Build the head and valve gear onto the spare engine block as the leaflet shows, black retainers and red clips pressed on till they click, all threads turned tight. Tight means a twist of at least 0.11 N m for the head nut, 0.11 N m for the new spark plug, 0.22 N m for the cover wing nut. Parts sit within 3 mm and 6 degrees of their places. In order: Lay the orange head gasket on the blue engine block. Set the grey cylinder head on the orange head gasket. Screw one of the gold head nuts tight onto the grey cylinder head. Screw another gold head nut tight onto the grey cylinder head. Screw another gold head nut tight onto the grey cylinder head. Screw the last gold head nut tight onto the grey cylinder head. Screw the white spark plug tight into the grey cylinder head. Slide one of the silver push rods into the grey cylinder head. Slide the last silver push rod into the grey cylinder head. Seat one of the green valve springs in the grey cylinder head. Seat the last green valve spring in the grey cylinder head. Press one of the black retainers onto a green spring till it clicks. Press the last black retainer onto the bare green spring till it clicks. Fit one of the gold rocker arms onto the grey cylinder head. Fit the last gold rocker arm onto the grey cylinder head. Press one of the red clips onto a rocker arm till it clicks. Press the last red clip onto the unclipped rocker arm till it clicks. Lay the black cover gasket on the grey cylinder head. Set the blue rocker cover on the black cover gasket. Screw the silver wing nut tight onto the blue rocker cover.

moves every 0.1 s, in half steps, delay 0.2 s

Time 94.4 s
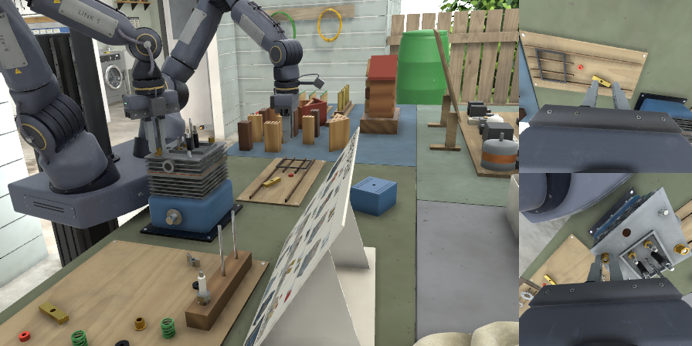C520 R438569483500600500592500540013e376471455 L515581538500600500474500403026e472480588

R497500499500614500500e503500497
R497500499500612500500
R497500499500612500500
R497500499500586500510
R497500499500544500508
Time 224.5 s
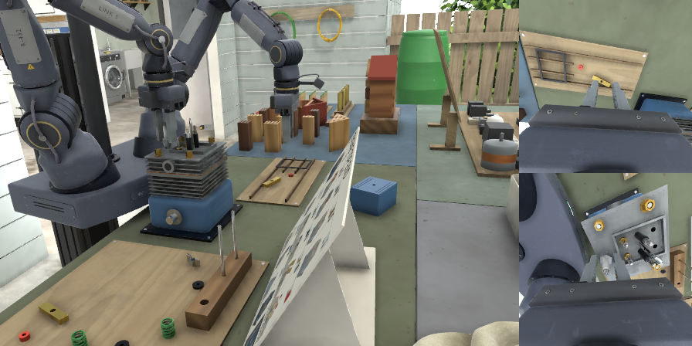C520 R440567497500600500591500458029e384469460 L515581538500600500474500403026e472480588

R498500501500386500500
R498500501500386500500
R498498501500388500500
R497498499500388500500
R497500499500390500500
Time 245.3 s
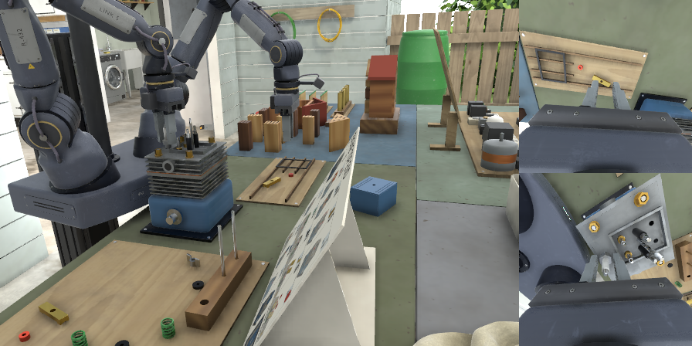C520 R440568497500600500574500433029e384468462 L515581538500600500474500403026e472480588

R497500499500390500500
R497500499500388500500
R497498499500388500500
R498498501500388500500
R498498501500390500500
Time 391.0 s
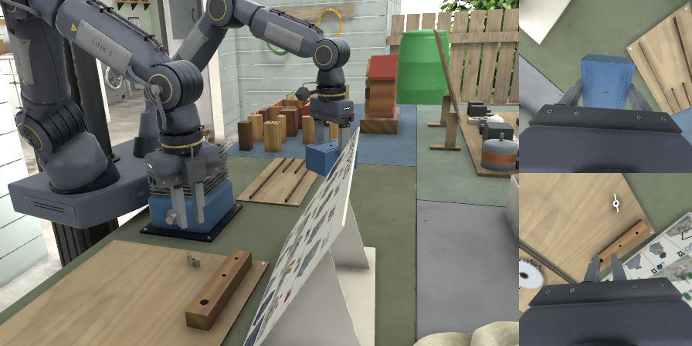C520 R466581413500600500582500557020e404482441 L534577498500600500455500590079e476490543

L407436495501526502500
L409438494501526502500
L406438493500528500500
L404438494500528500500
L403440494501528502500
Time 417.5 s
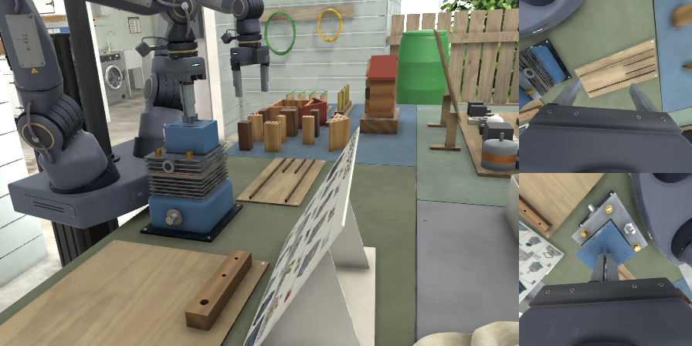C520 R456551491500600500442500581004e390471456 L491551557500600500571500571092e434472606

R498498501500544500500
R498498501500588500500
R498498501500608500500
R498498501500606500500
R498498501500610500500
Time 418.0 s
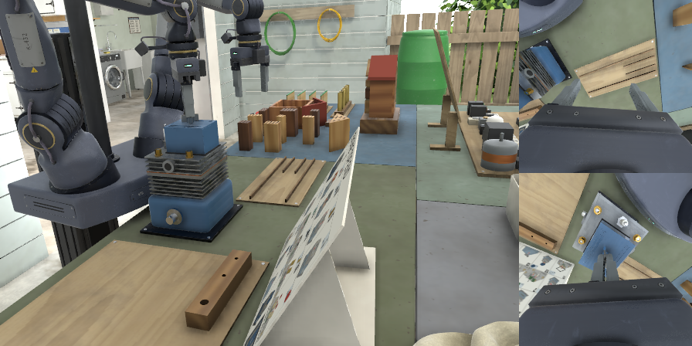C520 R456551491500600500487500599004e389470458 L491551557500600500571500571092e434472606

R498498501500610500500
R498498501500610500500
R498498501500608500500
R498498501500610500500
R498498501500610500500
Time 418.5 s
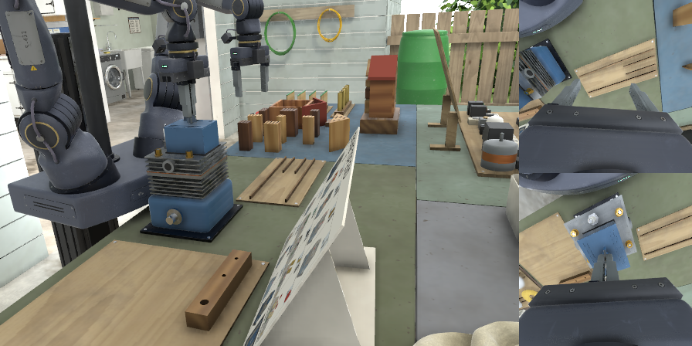C520 R456551491500600500575500566004e388469461 L491551557500600500571500571092e434472606

R498498501500608500500
R498498501500610500500
R498498501499608498500
R498498501499608498500
R498498501500610500500
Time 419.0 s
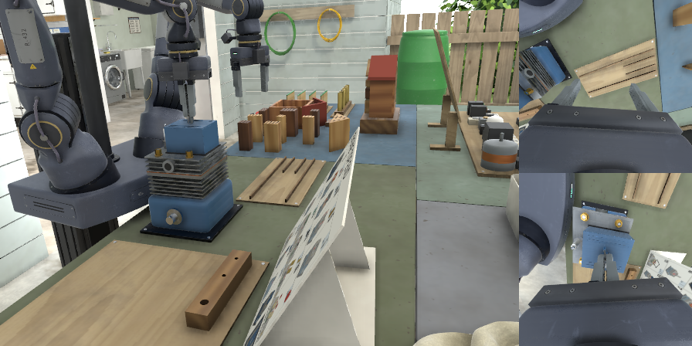C520 R456551491500600500597500474004e388468463 L491551557500600500571500571092e434472606

R498498501500602500540
R498498501500568500540
R498498501500526500540
R497498499500504500539
R497500499
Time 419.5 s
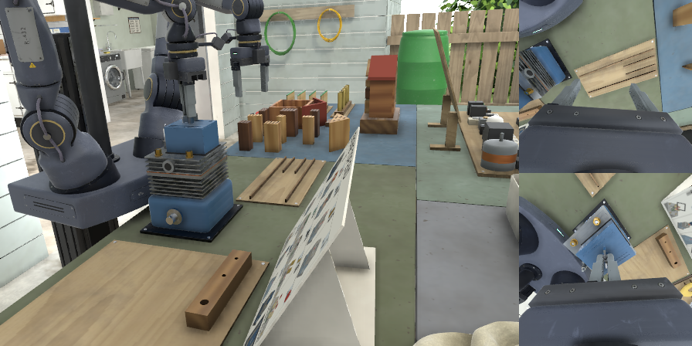C520 R457551491500600500558500419022e387468465 L491551557500600500571500571092e434472606

hold
R498500501500492500500
R498500501500456500500
R497498499500416500500
R497498499500394500500
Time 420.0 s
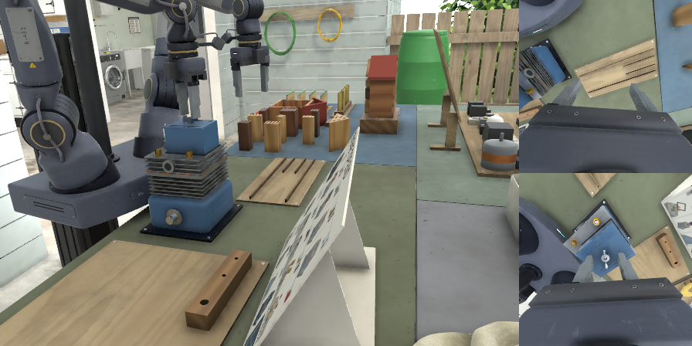C520 R457551492500600500567500426046e387468465 L491551557500600500571500571092e434472606

R496498500500390500500
R496500502500390500500
R497500499500390500500
R497500499500392500500
R498498501500392500500
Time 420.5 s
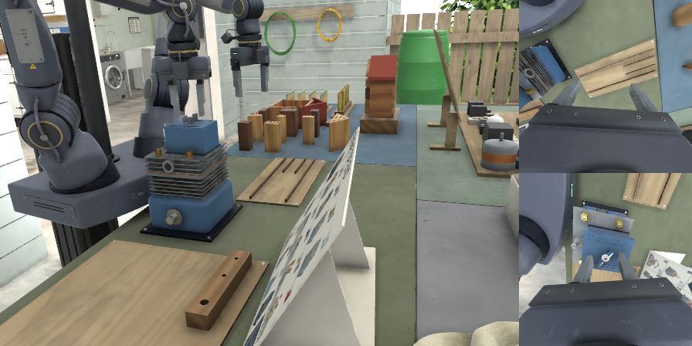C520 R456551491500600500599500514046e388469462 L491551557500600500571500571092e434472606

R498498501500392500500
R498498501500392500500
R497500499500394500500
R497500499500390500500
R498500501500390500500
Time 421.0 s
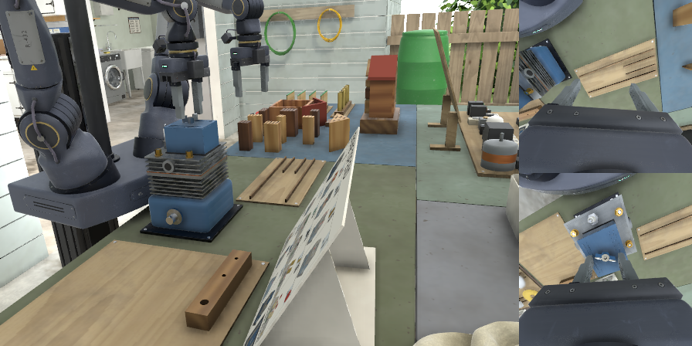C520 R456551491500600500544500590046e389469460 L491551557500600500571500571092e434472606

R498498501500392500500
R498498501500390500500
R497498499500396500500
R497500499500434500500
R497500499500476500500
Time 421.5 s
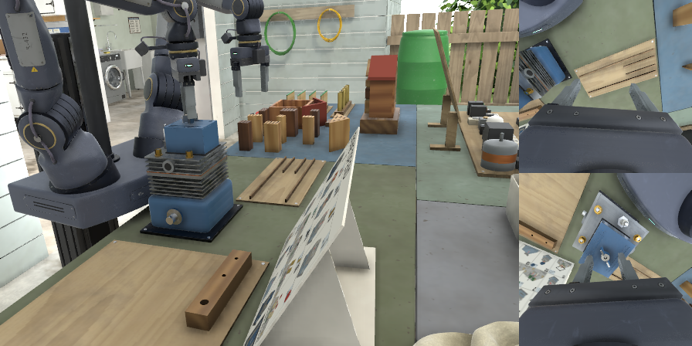C520 R457551491500600500451500587046e389470458 L491551557500600500571500571092e434472606

hold
R496498502500500500460
R496498502500500500460
R498498501500500500460
R498500501500500500460
R497500499500500500472
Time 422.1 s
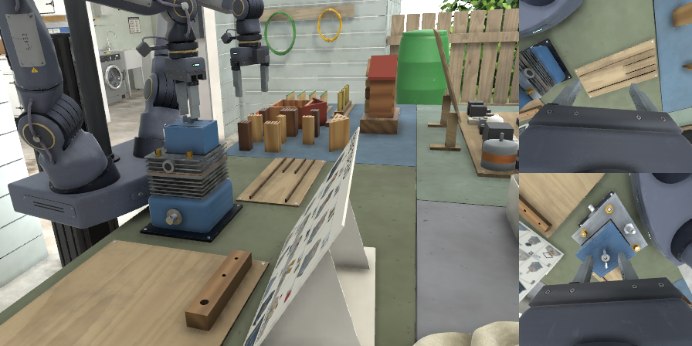C520 R456551491500600500441500581035e390471457 L491551557500600500571500571092e434472606

hold
hold
hold
R497498499500508500500
R497498499500544500500
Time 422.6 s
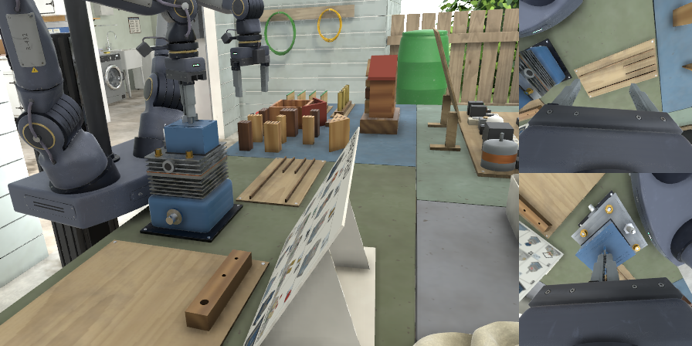C520 R457551491500600500441500581004e390471457 L491551557500600500571500571092e434472606

R497498499500584500500
R497498499500606500500
R497498499500608500500
R497498499500610500500
R498498501500608500500
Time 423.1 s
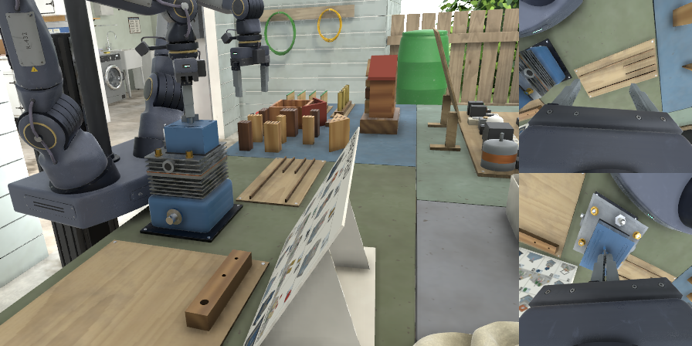C520 R457551491500600500497500600004e389470459 L491551557500600500571500571092e434472606

R498498501500610500500
R498498501500610500500
R498498501500610500500
R498498501500608500500
R498498501500610500500
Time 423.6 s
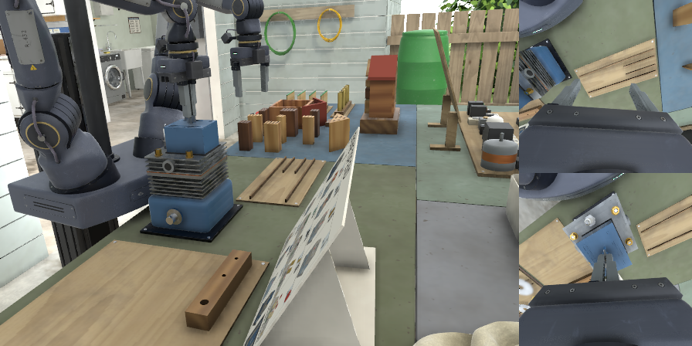C520 R456551491500600500581500558004e388469462 L491551557500600500571500571092e434472606

R498498501500608500500
R498498501499610498500
R498498501499608498500
R498498501500608500500
R498498501500604500540
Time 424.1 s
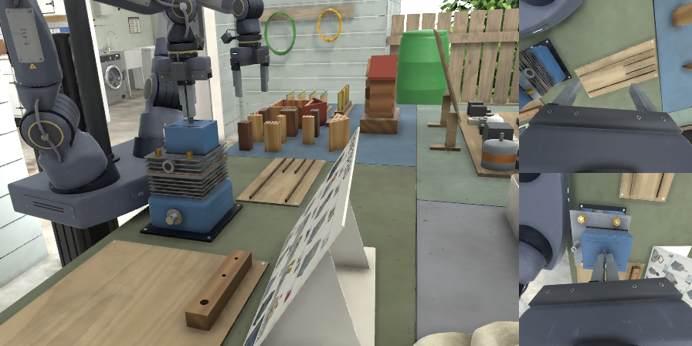C520 R456552491500600500594500465004e387468464 L491551557500600500571500571092e434472606

R498498501500568500540
R498498501500526500540
R498498501500504500540
R498500501500500500535
R497500499
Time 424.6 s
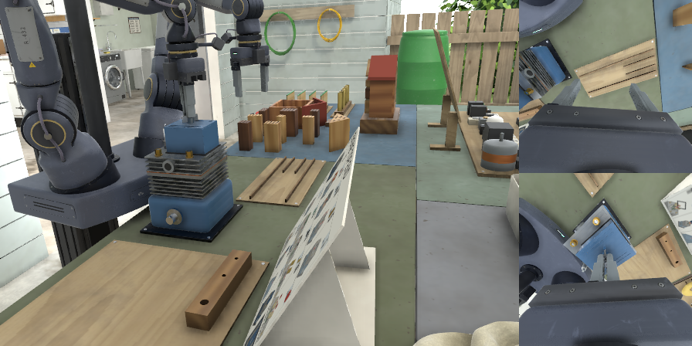C520 R456551491500600500558500419019e387468465 L491551557500600500571500571092e434472606

hold
hold
R498498501500492500500
R498498501500456500500e504502489
R498500501500416500500
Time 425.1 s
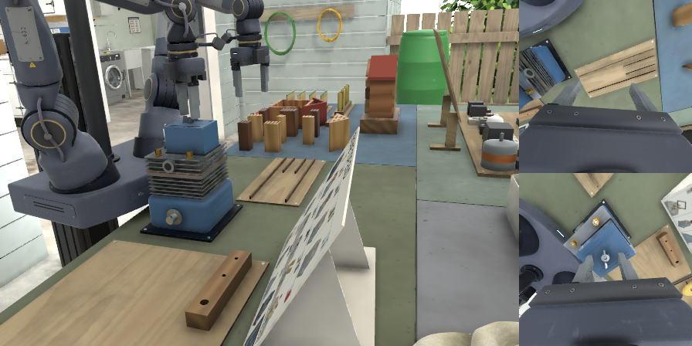C520 R456551491500600500558500419047e387468465 L491551557500600500571500571092e434472606

R497500499500396500500
R496500500500390500500
R497498499500390500500
R497498499500392500500
R498498501500392500500
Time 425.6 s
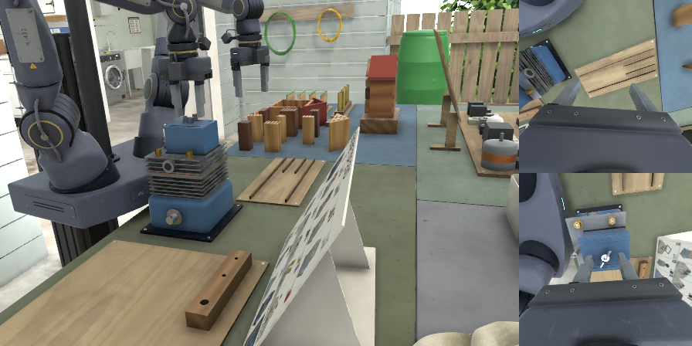C520 R456552491500600500599500485047e388469462 L491551557500600500571500571092e434472606

R498500501500394500500
R498500501500392500500
R497500499500390500500
R497498499502392499500
R498498501502392499500
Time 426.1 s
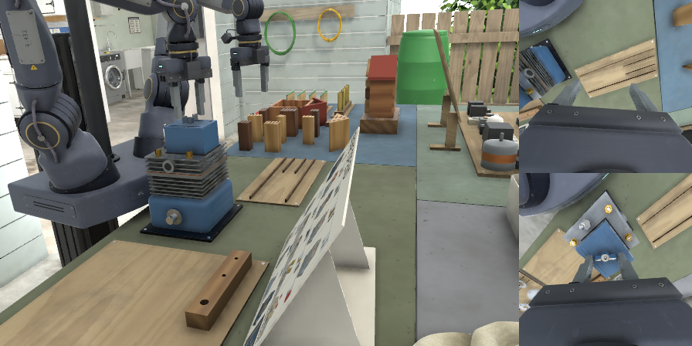C520 R457552491500600500568500574047e389469460 L491551557500600500571500571092e434472606

R498498501500392500500
R498500501500392500500
R497500499500392500500
R497500499500400500500
R496498502500436500500
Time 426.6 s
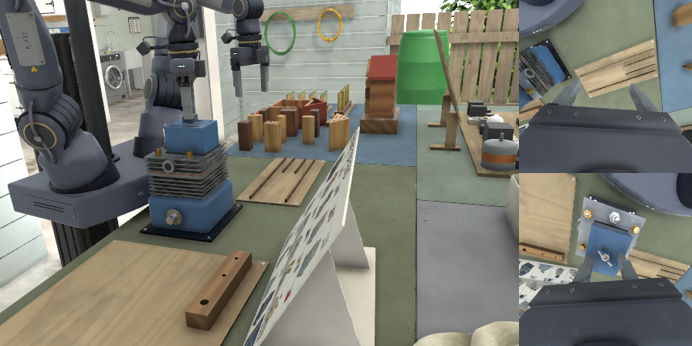C520 R457552491500600500476500597047e390470458 L491551557500600500571500571092e434472606

hold
hold
R497500499500500500460
R497500499500500500460
R497500499500500500460
R498498501
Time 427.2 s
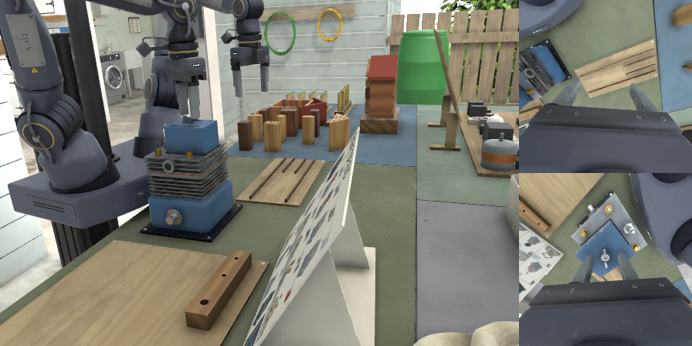C520 R456552491500600500441500581047e390471457 L491551557500600500571500571092e434472606

R498498501499500498465
hold
hold
hold
hold
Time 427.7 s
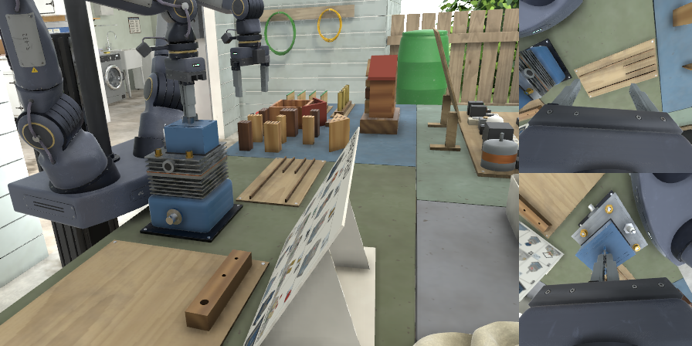C520 R457551491500600500441500581004e390471457 L491551557500600500571500571092e434472606

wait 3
R497500499
hold
hold
R497500497500544500500
R497500497500588500500
R497500497500608500500
R497500499500610500500
R497500499500608500500
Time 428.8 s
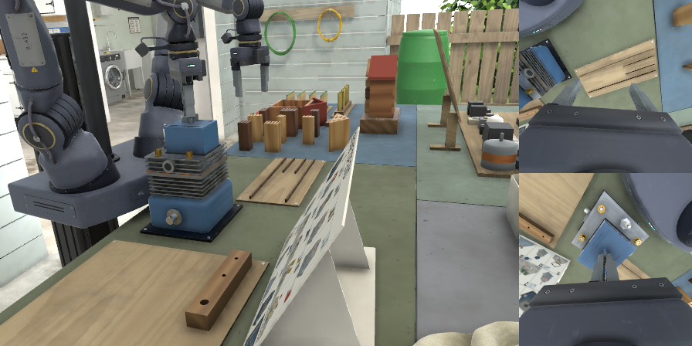C520 R457551491500600500477500597004e389470458 L491551557500600500571500571092e434472606

R497500499500608500500
R497500499500610500500
R497500499500610500500
R497500499500610500500
R497500499500606500500
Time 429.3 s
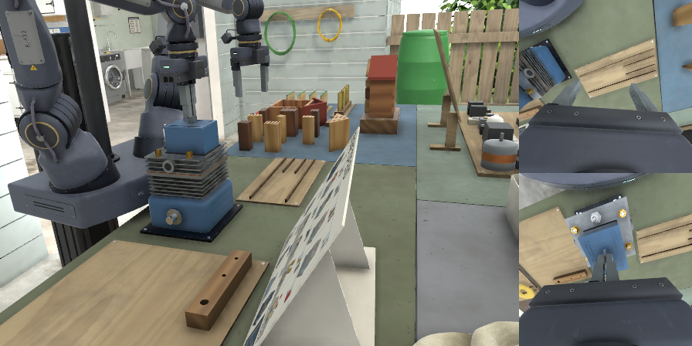C520 R457552491500600500569500573004e388469461 L491551557500600500571500571092e434472606

R497500499500608500500
R497500499500610500500
R497500499500608500500
R497500499500608500500
R497500499500610500500
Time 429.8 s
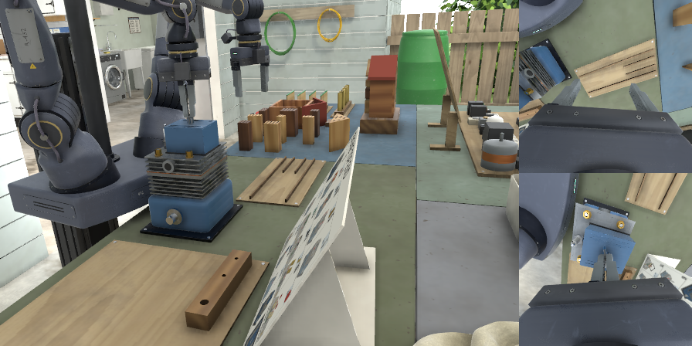C520 R456552491500600500599500484004e388468463 L491551557500600500571500571092e434472606

R497500499500602500540
R497500499500564500540
R497500499499526498540
R498498501499504498533
R498498501
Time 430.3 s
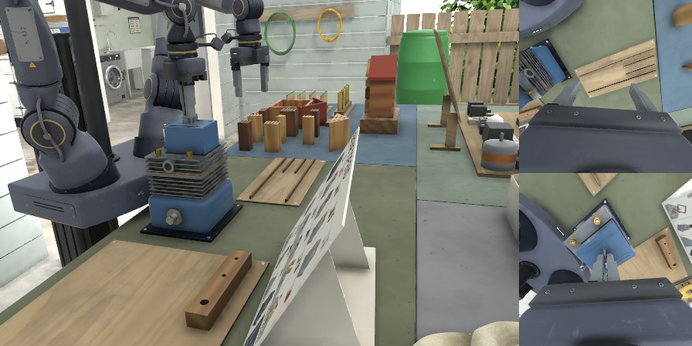C520 R456552491500600500559501419020e387468465 L491551557500600500571500571092e434472606

hold
R498500501500492500500
R498500501500456500500
R497498499500418500500
R497498499500398500500
